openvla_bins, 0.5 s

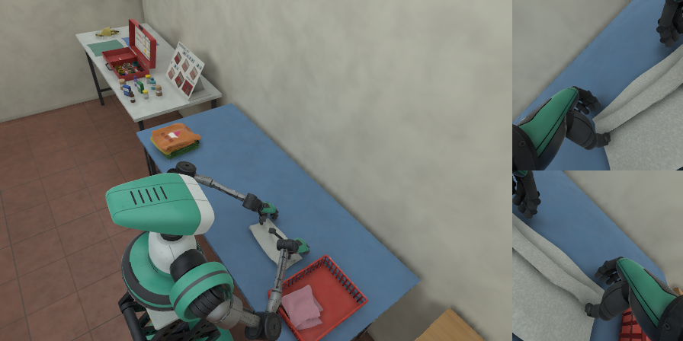R 183 394 1569, -5 70 71, 75 -45 49, 54, tips 15 12 124, 21 82 125, 4 82 125, -13 82 122, -28 84 110. L 61 259 1695, -5 70 71, -89 30 -35, 54, tips 15 -12 125, 21 -82 125, 4 -81 125, -13 -82 122, -27 -84 110. Base. Camera 1395, 7 -71 -70

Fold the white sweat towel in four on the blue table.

145 118 134 128 128 128 144 128 128 128 128 128 128 128 128 128 128 128 128 128 128 128 145 118 134 128 128 128 144 128 128 128 128 128 128 128 128 128 128 128 128 128 128 128 128 128 128
